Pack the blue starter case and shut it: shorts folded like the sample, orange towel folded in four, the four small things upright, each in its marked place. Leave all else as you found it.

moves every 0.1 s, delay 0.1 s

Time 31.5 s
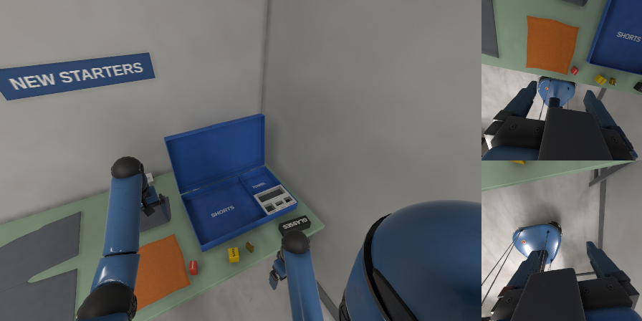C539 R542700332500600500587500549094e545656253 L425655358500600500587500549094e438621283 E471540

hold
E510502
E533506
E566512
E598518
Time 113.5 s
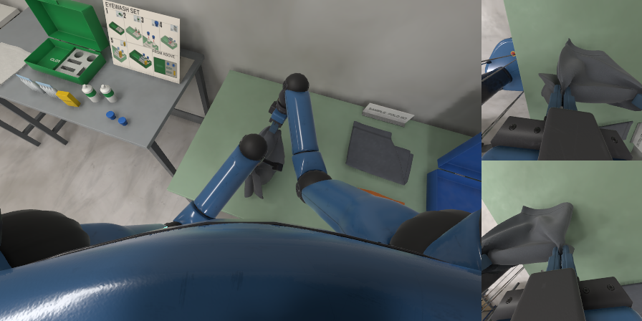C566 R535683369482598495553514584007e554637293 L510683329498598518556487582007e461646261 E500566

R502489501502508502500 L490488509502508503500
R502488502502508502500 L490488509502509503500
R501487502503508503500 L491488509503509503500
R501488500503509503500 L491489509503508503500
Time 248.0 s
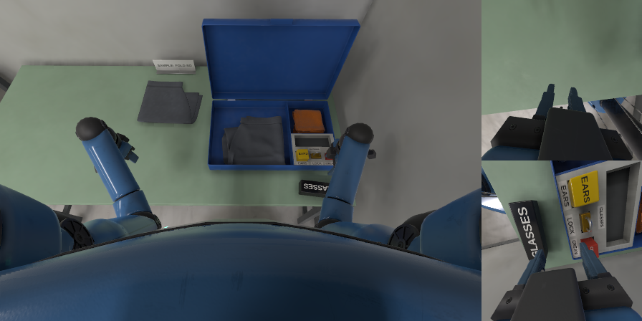C566 R592699334500600501506499600076e561648258 L397688338500600509594503466029e438645267 E500566

R491510478499503501500
R492511481500502501500
R492511481500502500500
R492511481
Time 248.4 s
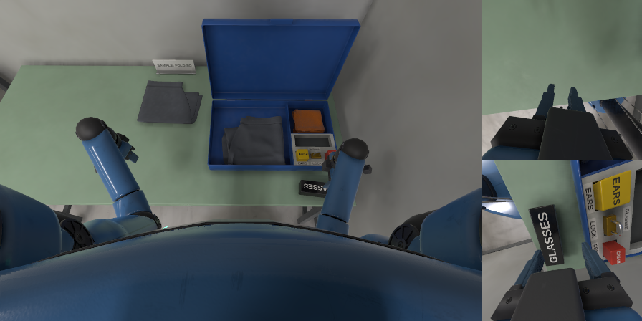C566 R587703323500600500510500600076e557648248 L397688338500600508594503466029e438645266 E500566

R493510482500501500500
R495506488500501500500
hold
hold
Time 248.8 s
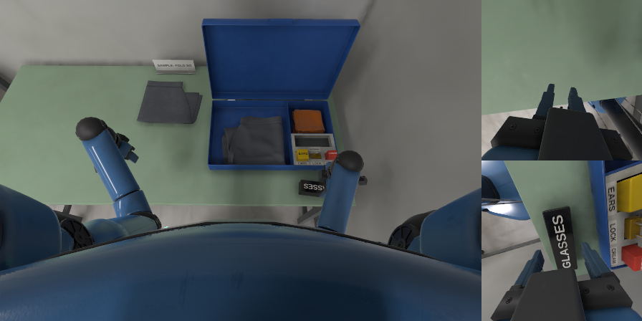C566 R585707317500600500511500599076e555648243 L397688338500600509594503466029e438645267 E500566

R501500501
hold
hold
R501509501500500500497
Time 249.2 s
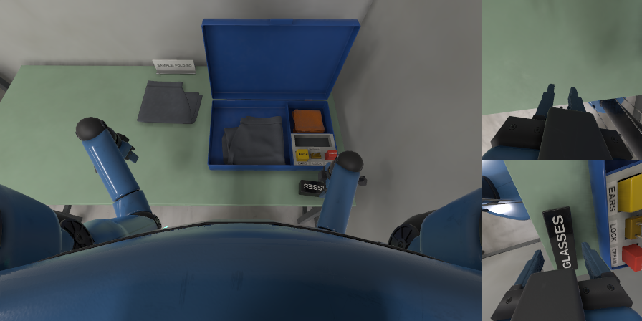C566 R585707317500600500511500599076e555648243 L397688338500600508594503466029e438645266 E500566

R502518502
R502518501
R501513500
R500510500
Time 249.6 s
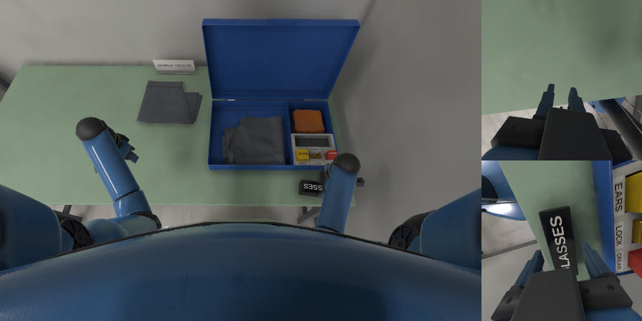C566 R586713318500600500511500599073e556648244 L397688338500600508594503466029e438645266 E500566

R499510500500500500503
R499510499
R500509500
R501506500
